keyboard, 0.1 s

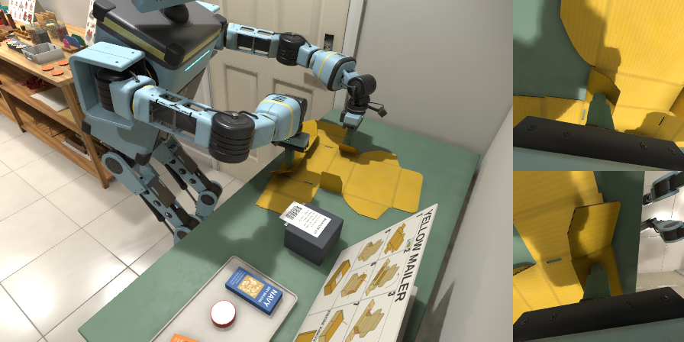R 107 678 867, 0 100 -1, -88 1 48, 0. L 326 664 963, -6 99 -12, -45 -14 -88, 0. Base. Camera 715, 0 64 77, 100 0 0

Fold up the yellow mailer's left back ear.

L> a2 f8 s4
